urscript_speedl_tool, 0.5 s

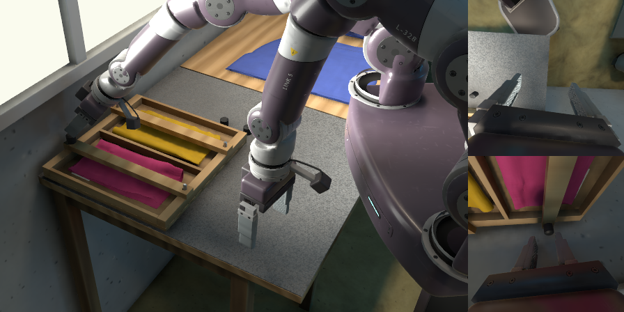R -339 755 1028, -62 77 16, -27 -2 -96, 37. L 72 706 684, 0 100 0, -60 0 -80, 94. Base. Camera 849, 2 63 77, 100 -2 0

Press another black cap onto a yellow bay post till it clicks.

speedl(in_tool([0.035, -0.031, -0.031, 0.03, 0.02, 0.22]), a=5) # right
rq_move(155) # right
speedl(in_tool([0.000, 0.000, 0.000, 0.00, 0.00, 0.00]), a=5) # left
rq_move(0) # left
set_base([0.000, 0.000, 0.000])
